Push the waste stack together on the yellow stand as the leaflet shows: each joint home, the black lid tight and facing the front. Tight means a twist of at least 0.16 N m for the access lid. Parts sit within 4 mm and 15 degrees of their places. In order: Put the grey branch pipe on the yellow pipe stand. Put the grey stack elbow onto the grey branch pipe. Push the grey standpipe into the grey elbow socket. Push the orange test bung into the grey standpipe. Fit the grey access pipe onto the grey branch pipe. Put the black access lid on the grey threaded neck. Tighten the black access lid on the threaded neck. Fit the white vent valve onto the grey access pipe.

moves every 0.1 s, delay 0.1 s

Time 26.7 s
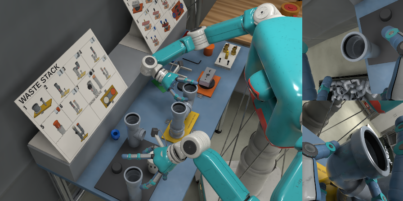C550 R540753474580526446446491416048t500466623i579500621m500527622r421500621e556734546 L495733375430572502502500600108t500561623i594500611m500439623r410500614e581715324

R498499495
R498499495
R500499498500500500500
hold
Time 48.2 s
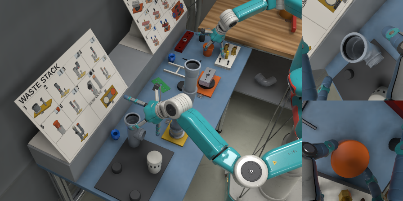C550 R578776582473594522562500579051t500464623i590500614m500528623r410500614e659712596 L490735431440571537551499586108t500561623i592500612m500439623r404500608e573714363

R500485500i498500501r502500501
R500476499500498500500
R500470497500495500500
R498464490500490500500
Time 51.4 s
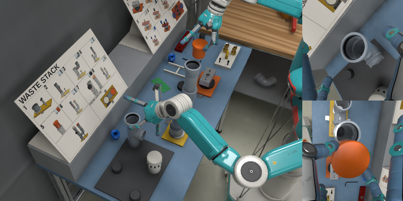C550 R545690481470594484456501590050t500465622i582500619m500528623r418500620e599671543 L490735431440571537551499586108t500561623i592500612m500439623r404500608e573714363

hold
R495503493500499500500
R489508486500499499500
R488510485500500498500
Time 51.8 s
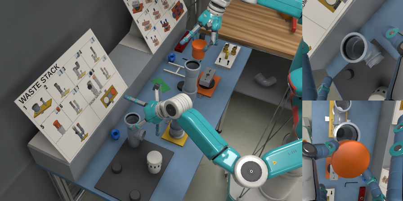C550 R544691480469594484455501589050t500465622i582500619m500528623r418500619e599671541 L490735431440571537551499586108t500561623i592500612m500439623r404500608e573714363

R491510489
R496508495
R500508498
R501509499
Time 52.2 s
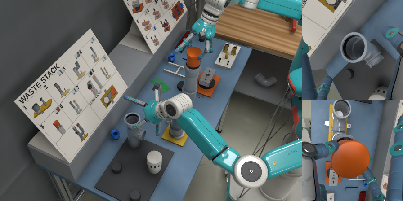C550 R540695476471594484455502589050t500465622i582500619m500528623r418500619e597673536 L490735431440571537551499586108t500561623i592500612m500439623r404500608e573714363

R501509500
R501505500
hold
hold
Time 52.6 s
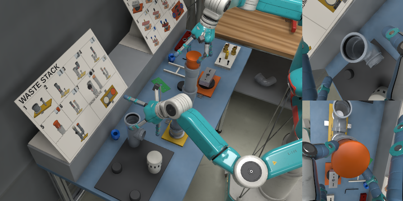C550 R540699475471594484455502589050t500465622i582500619m500528623r418500619e597675537 L490735431440571537551499586108t500561623i592500612m500439623r404500608e573714363

hold
R501510500t500521493i501500499m500470486r499500499
R501521500t500501500i501500500m500499500r499500500
R501519500t500498500m500501500
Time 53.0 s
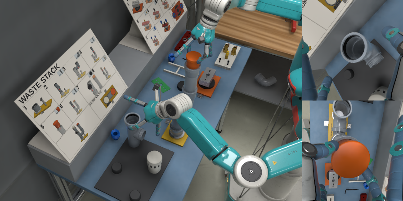C550 R540701475471594484455502589051t500465622i582500619m500529623r418500619e597677537 L490735431440571537551499586108t500561623i592500612m500439623r404500608e573714363

R501510500t500497500i501500499m500502500r499500499
R501504500499500500500t500497500m500502500
Rt500494500i504500497m500510499r496500497
R501498500t500494500i509500494r491500494
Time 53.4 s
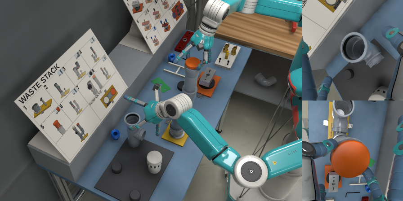C550 R540707475471594483455502589057t500461623i582500619m500532623r418500619e597681538 L490735431440571537551499586108t500561623i592500612m500439623r404500608e573714363

R501496499t500497500i511500492r489500492
R501490500t500501500i510500493m500503500r490500493
R500486502t500503500
R497486508
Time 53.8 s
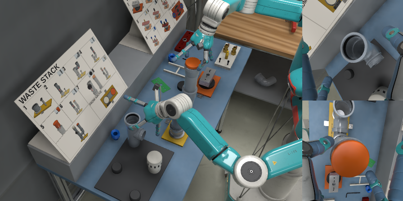C550 R540706475471594483455503589070t500457623i592500613m500540623r408500613e597680538 L490735431440571537551499586108t500561623i592500612m500439623r404500608e573714363

R494490514i503500497r497500497
R492496518
R492502518
R495506511
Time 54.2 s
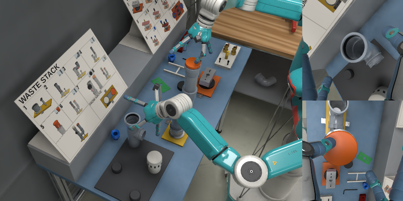C550 R537702481471594483455503589068t500459623i595500609m500540623r405500609e597678540 L490735431440571537551499586108t500561623i592500612m500439623r404500608e573714363

R499508503
R501509500
R501511500501500500500t500500501
R500513500t500499501e500504501
